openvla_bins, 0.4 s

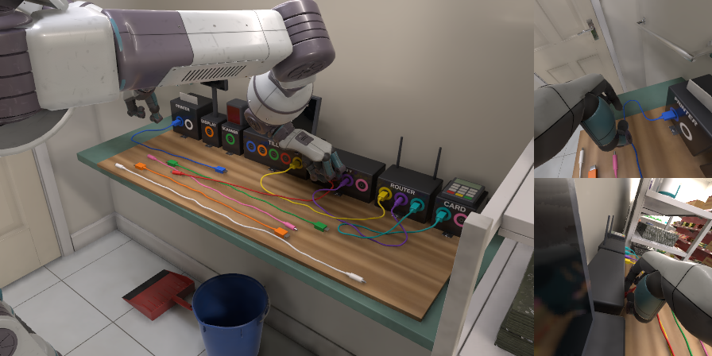R 170 5 1328, 39 78 49, 65 14 -75, 0, tips 10 56 132, 28 71 136, 9 56 79. L -375 -183 1536, 14 70 70, 84 28 -45, 13, tips 24 -35 133, 26 -82 135, 9 -54 93. Base. Camera 730, 0 -86 -51

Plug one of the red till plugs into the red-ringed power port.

114 135 109 127 126 127 0 127 120 134 127 136 134 128 129 126 128 128 128 128 128 128 29 128 128 128 128 128 128 128 128 128 128 128 128
